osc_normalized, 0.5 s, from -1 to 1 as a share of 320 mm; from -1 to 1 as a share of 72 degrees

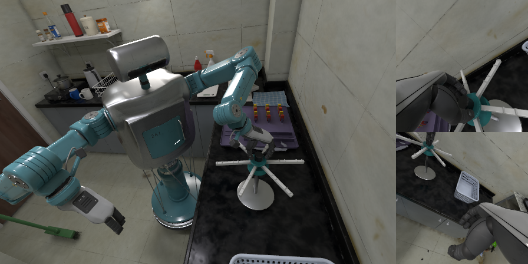R 489 -309 312, -24 -9 -97, 84 47 -26, 52, tips 15 14 124, 21 80 125, 4 80 125. L 560 196 255, 0 -1 -100, -48 -88 1, 37, tips 15 -21 124, 24 -72 125, 6 -73 126. Base. Camera 856 -187 766, -69 36 -62, 56 82 -14

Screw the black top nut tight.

[0.000, 0.000, 0.000, 0.000, 0.000, 0.000, -0.08, 0.000, 0.000, 0.000, 0.000, 0.000, 0.000, 0.000, 0.000, 0.000, -0.004, -0.001, 0.000, 0.002, 0.001, 0.510, 0.77, 0.000, -0.032, 0.000, 0.000, 0.028, 0.000, 0.000, 0.018, 0.000, 0.000, 0.000, 0.000]
